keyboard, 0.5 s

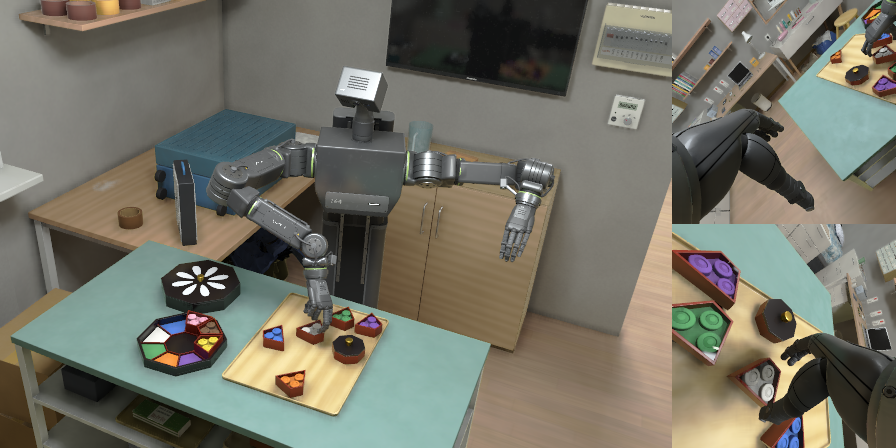R 6 1076 1430, -31 95 0, 55 18 -82, 65, tips 12 0 105, 20 78 105, 5 78 105, -9 34 55, -18 33 50. L 497 841 1462, 0 100 0, 47 0 88, 81, tips 13 10 103, 18 -89 104, 3 -90 105, -11 -90 102, -24 -88 86. Base. Camera 1143, 3 48 88, 100 -6 0

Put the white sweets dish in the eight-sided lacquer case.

R> f32 q1 x1
